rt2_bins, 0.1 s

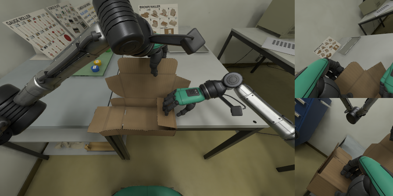R 443 -107 808, -2 32 -95, -3 95 32, 40, tips 15 19 124, 21 74 126, 4 74 125, -13 75 122, -27 77 109. L 510 -37 986, 26 -12 -96, -89 36 -29, 40, tips 15 -20 124, 21 -74 125, 4 -75 125, -12 -75 121, -28 -77 109. Base. Head 0 34. Camera 194 0 1187, 66 0 -75, 0 -100 0

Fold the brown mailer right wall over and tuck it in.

0 128 129 124 124 128 131 150 128 128 128 128 128 128 128 128 128 128 128 128 128 128 128 128 128 128 128 128 128 151 128 128 128 128 128 128 128 128 128 128 128 128 128 128 128 128 128 128 128 128
